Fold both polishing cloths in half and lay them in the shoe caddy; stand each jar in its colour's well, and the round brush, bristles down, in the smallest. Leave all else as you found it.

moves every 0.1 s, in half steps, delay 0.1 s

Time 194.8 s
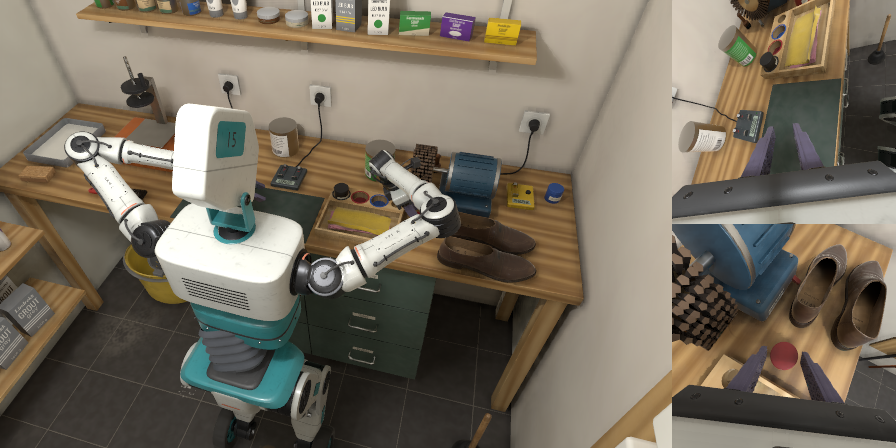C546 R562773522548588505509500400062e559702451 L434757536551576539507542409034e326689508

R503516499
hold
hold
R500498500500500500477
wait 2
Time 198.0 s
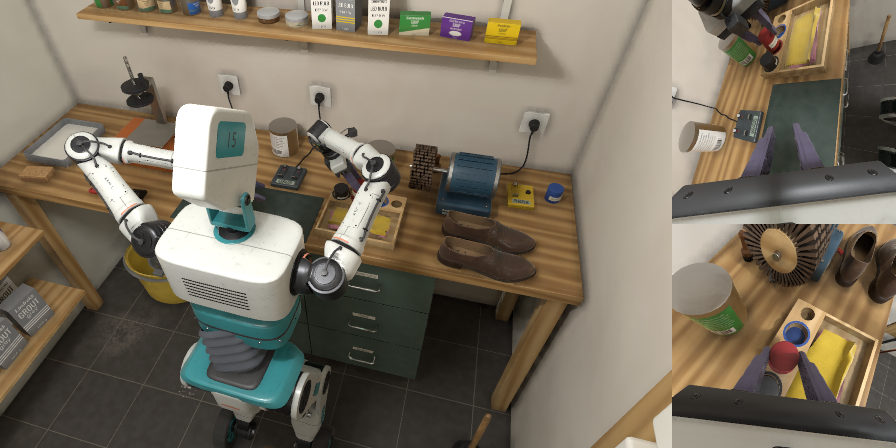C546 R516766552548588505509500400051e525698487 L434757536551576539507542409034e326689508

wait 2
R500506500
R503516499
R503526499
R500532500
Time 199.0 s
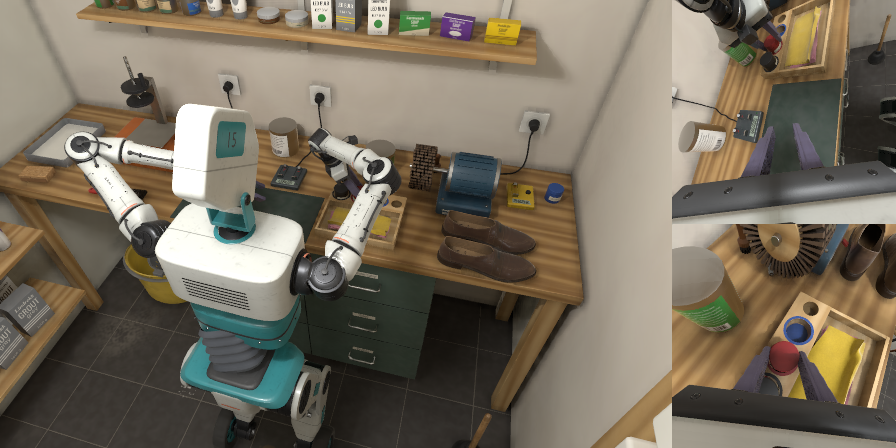C546 R516774552548588505510500400051e526701488 L434757536551576539507542409034e326689508

hold
hold
hold
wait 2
R498488499
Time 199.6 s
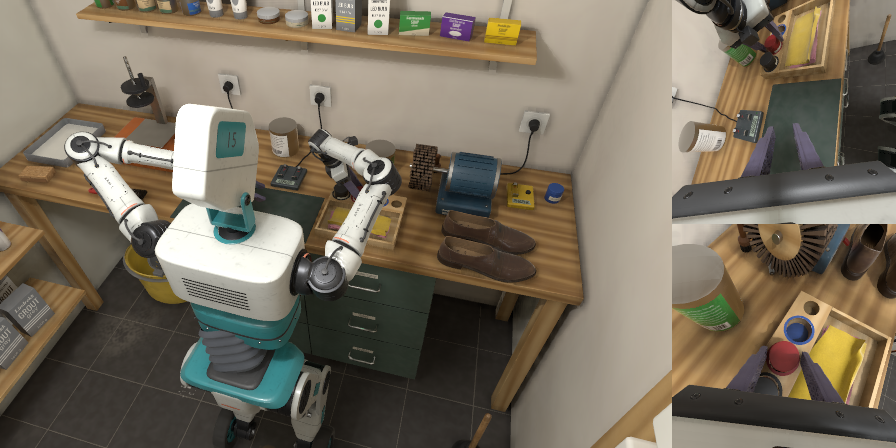C546 R516774552548588505510500401062e526701488 L434757536551576539507542409034e326689508

R496474498
R492450494
R491436485
R506444461501496498500e522458468
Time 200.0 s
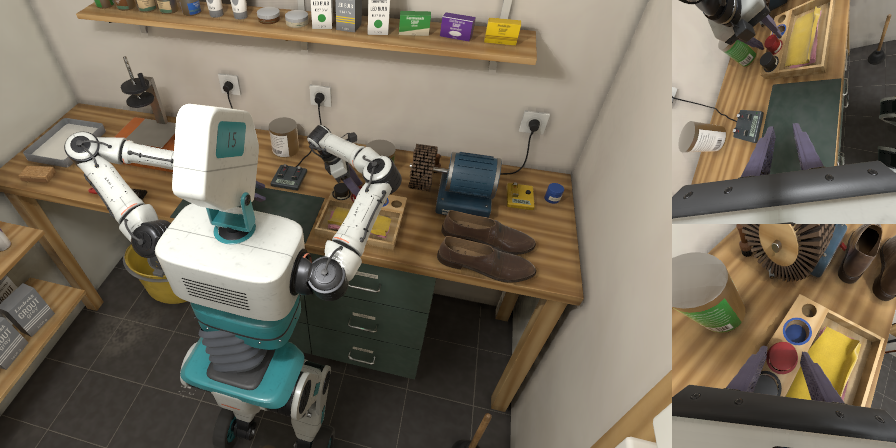C546 R516771551548588505510500401062e526699487 L434757536551576539507542409034e326689508

R528464438502492494500
R562474437504488491500
R588476451502486490500
R600474460501488492500
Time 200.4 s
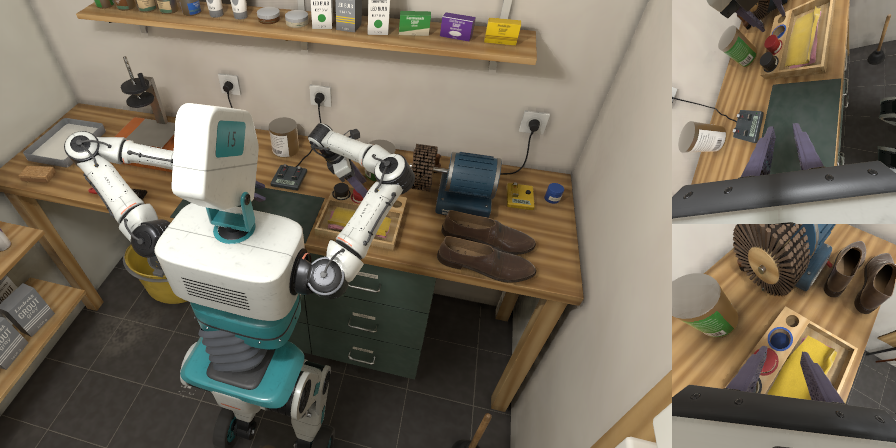C546 R521759540551585510516502401062e535691477 L434757536551576539507542409034e326689508

R603474463501490492500
R603474463501490492500
R600474464501488492500
R600474464502488490500e547510416
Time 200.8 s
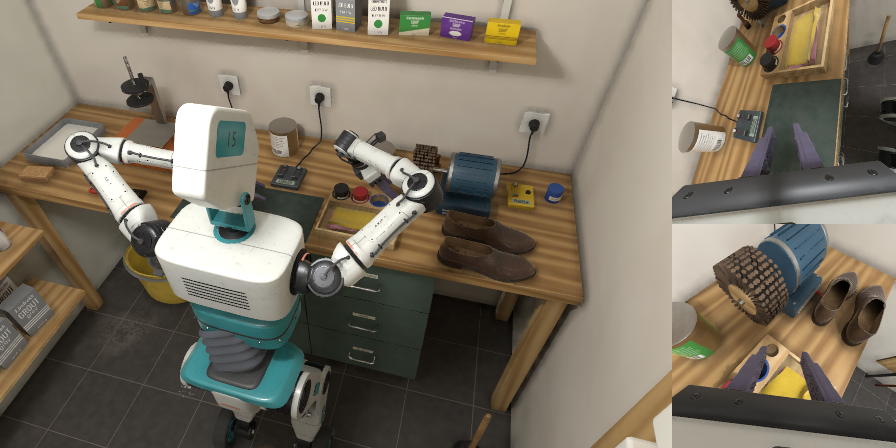C546 R543753532555582517525503403062e550691460 L434757536551576539507542409034e326689508

R600474464502490490500e541514415
R600474464503490493500e538524416
R600474464503490493500
R600474464502490490500
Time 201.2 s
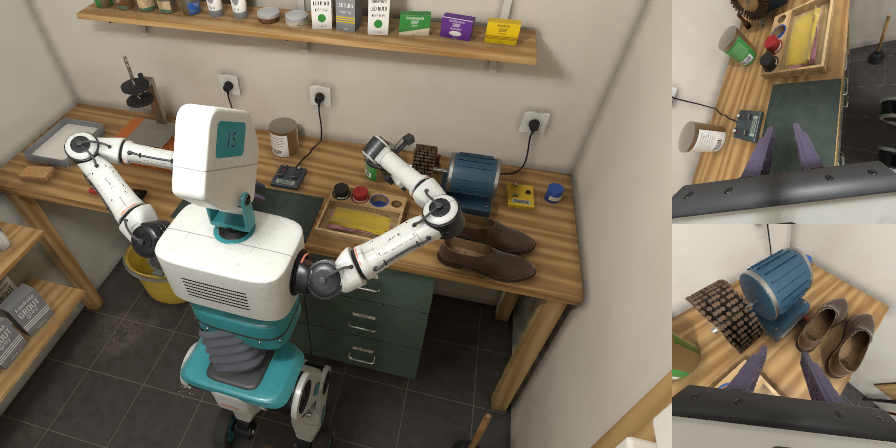C546 R565748524558578523534503406062e560695441 L434757536551576539507542409034e326689508

R600474464502490490500
R600472464503488493500
R600472464503488493500
R600474464502490490500
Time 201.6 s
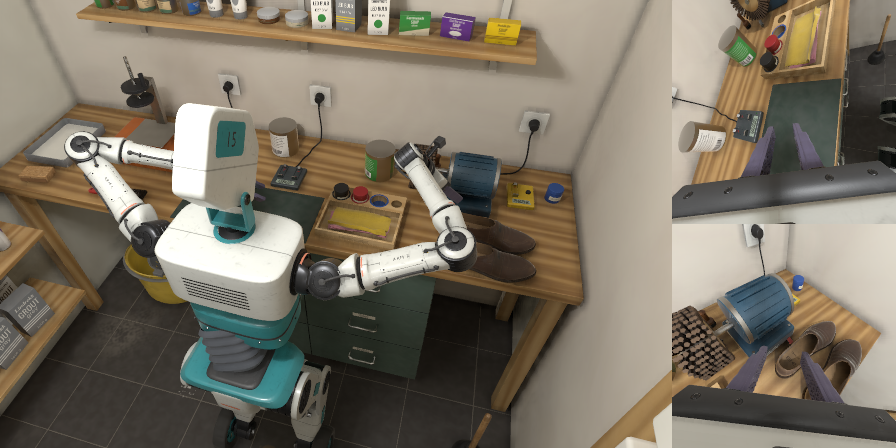C546 R587742516559575530543503410062e565705424 L434757536551576539507542409034e326689508

R599474466502490490500
R599472466504488491500
R600472464504488491500
R600472464504490491500
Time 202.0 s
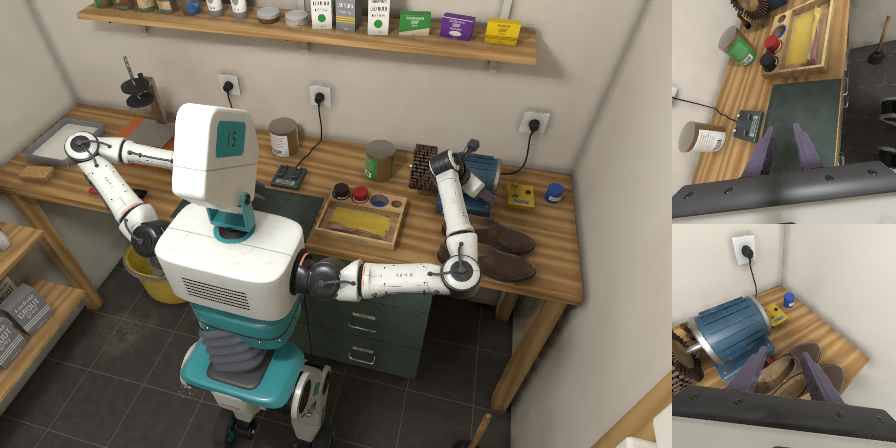C546 R609736509561570537551502414062e566715413 L434757536551576539507542409034e326689508

R597474465504490491500
R589476469503490493500
R577480472501492492500
R552486481501494494500
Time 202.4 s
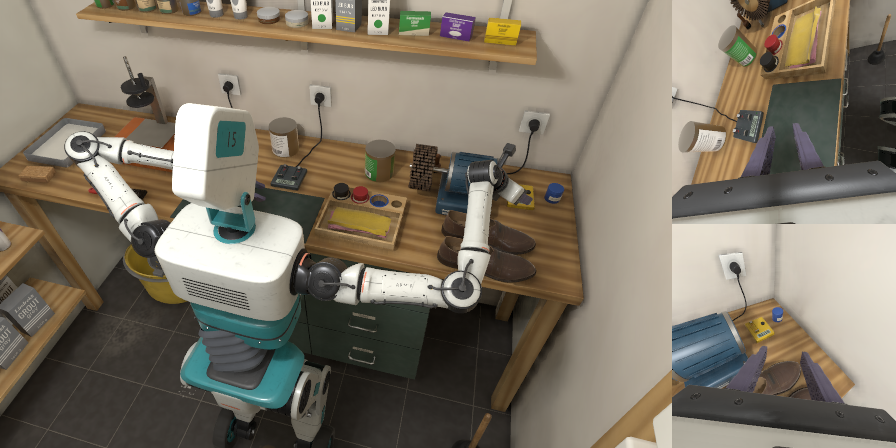C546 R630731501561566544558501418062e566720408 L434757536551576539507542409034e326689508

R531490489502496496500
R515494496
hold
R502500501
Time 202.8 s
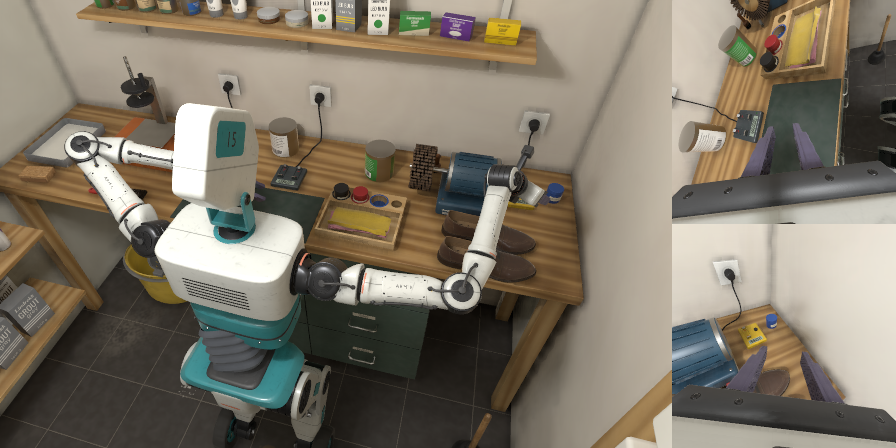C546 R638728498561564547561500420062e566720408 L434757536551576539507542410034e326689508

hold
hold
R500500500
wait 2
R496500490500504500500
R493500475499510502503
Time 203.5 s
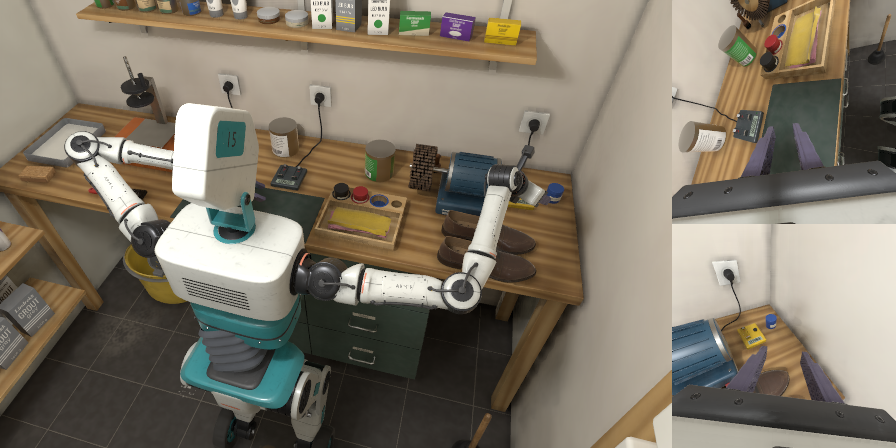C546 R638728498561564546560500420062e566720408 L434757536551576539507542409034e326689508

R485500454498516506500
R479500437497522507504
R475502422497528507500
R471504414496532509500
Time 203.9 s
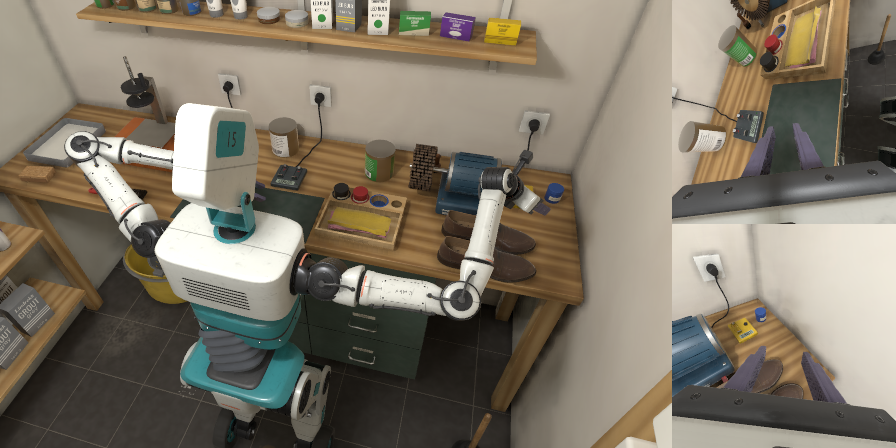C546 R635728489564566539551501414066e566723405 L434757536551576539507542409034e326689508

R470504411495532511500
R470504411495532511504
R469502411495532511500
R469502411495532511500
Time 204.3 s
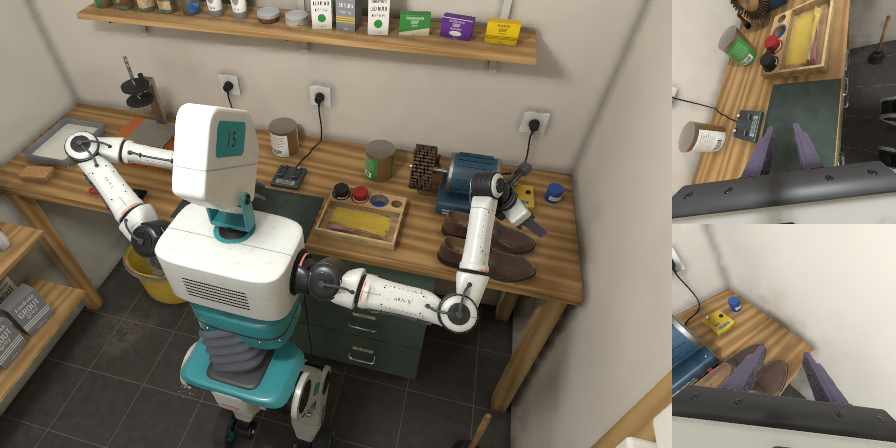C546 R629729470567571522530502405070e564728400 L434757536551576539507542409034e326689508

R474504424496528509500e497512497
R478504439496524509500
R483504449497520507500e498496490
R486504461498514506500e494486478
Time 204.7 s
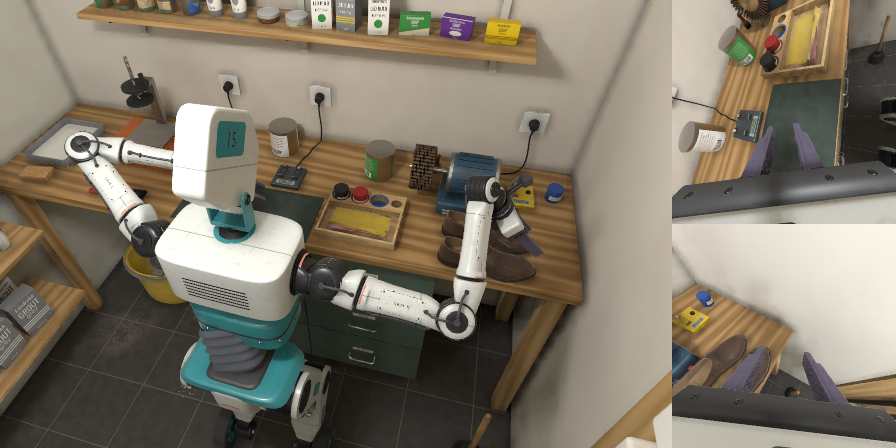C546 R623729454565576507510501400070e563731398 L434757536551576539507542409034e326689508

R489500476498508504500e494482478
R496498490e498488490
Re500496500
hold
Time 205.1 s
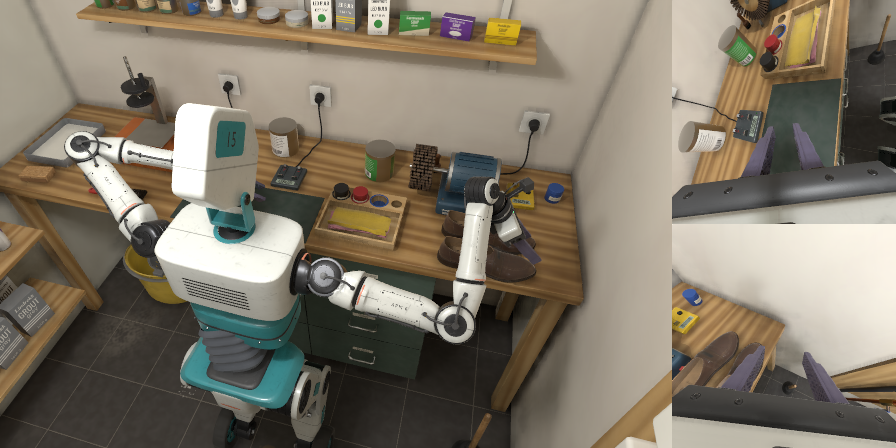C546 R621729448563578502502500400070e562728394 L434757536551576539507542409034e326689508

hold
R498496499 L500496500
R500486500e500484500 L500486500e500486500
R500468500e500466500 L500470500e500468500
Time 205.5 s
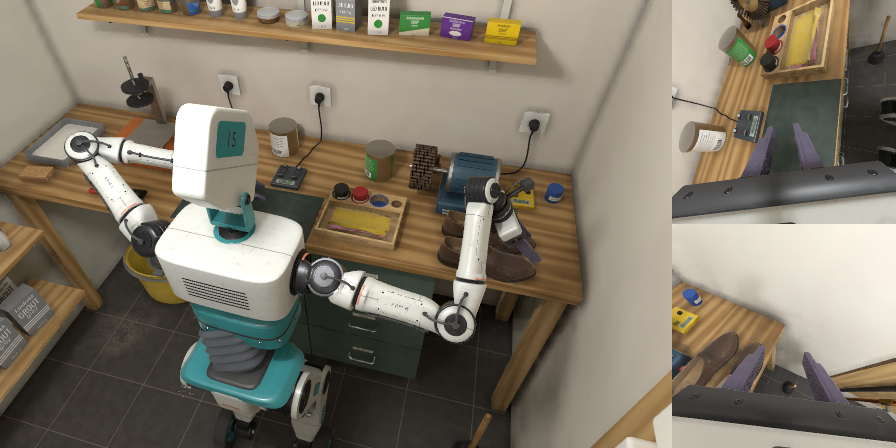C546 R621729448563578502502500400070e562728395 L434756536551576539507542409034e326689508

R500456500e501456503 L500456500e500458500
R500452500e503454503 L500452500e500456500
R500456500e501456503 L500454500e500456500
R500466500e498460495 L500464500e501458503
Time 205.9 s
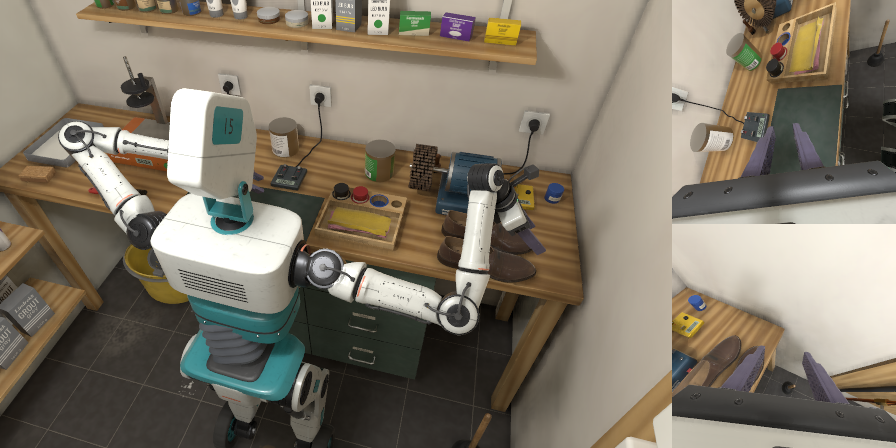C546 R621719448563578502503500400070e562720395 L434746536551576539507542409034e326681508

R500482500e498474495 L500482500e501474503
hold
hold
hold
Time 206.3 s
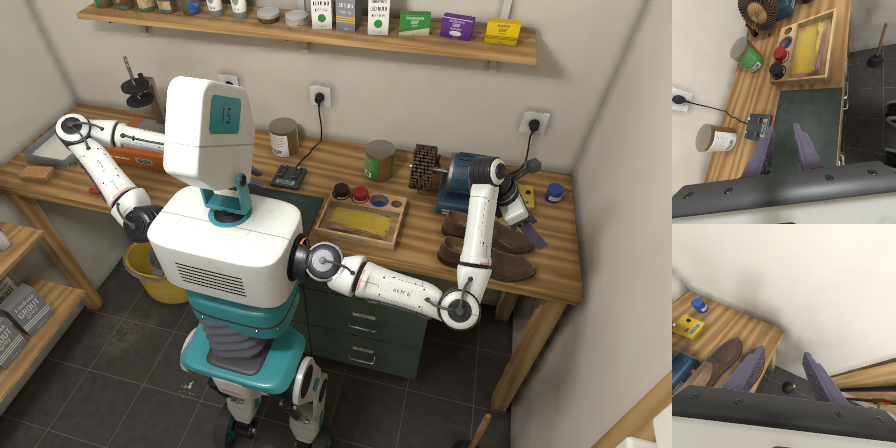C546 R621716448563578502502500400070e562714394 L434743536551576539507542409034e326675508

hold
hold
B500500502
B500500507
B500500514
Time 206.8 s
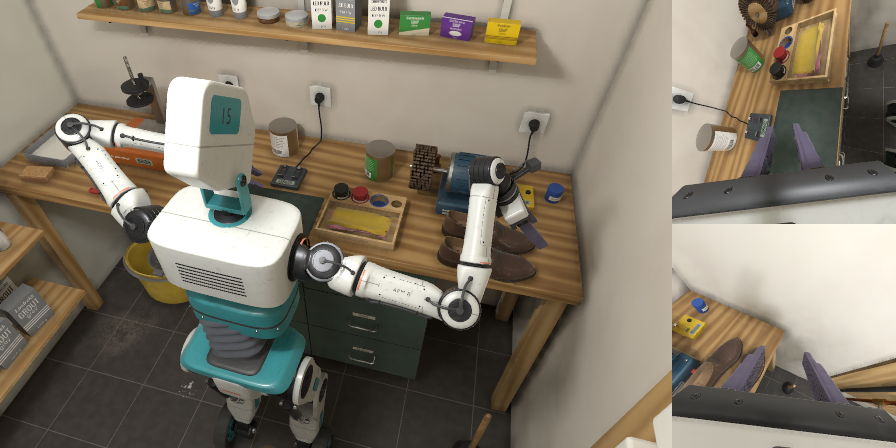C546 R621716449563578502503500400070e562715395 L434743536551576539507542410034e326675508

B500500520
B500500527
R499500502 B500500533
B500500539
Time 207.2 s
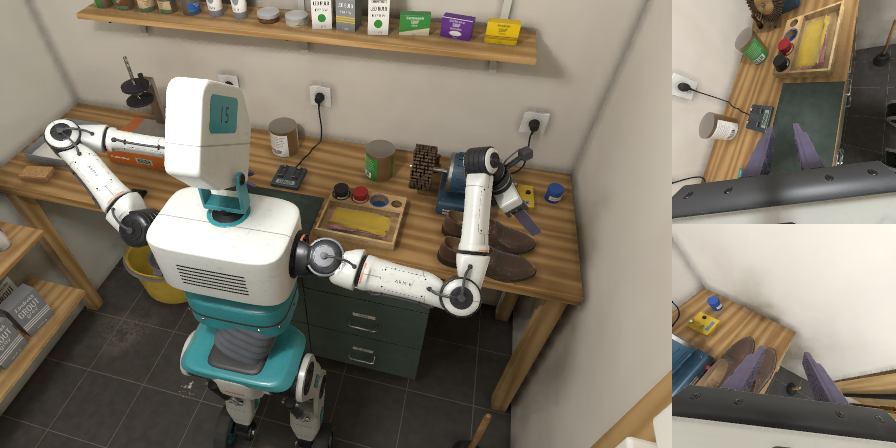C546 R619716462562578506510500400070e564714402 L427743536548576543513542410034e322675502

B500500544
L498500499 B500500550
R499500502 B500500555
B500500560
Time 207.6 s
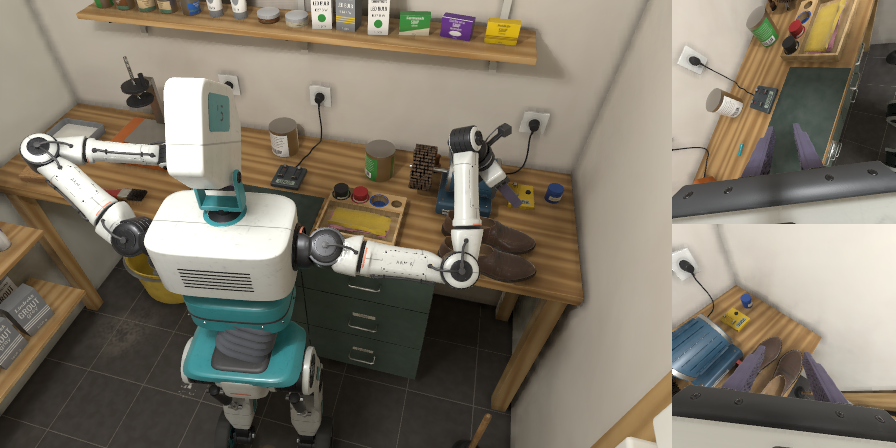C546 R613716485561578514522500402070e566714421 L414743535543576548524542412034e313675487

B500500565
B500500569
B500500572
B500500575
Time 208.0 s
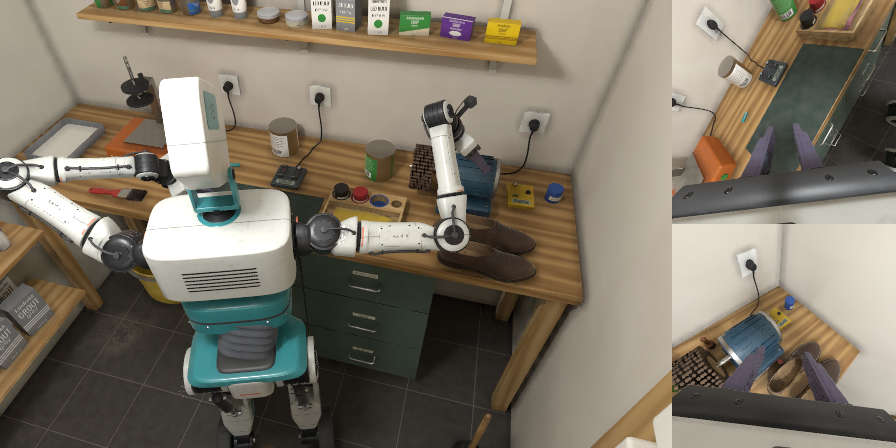C546 R599716520557578525540500408070e566714448 L394743530533576556540542419034e304676463

L498500499 B500500578
R499500502 B500500581
B500500582
B500500583
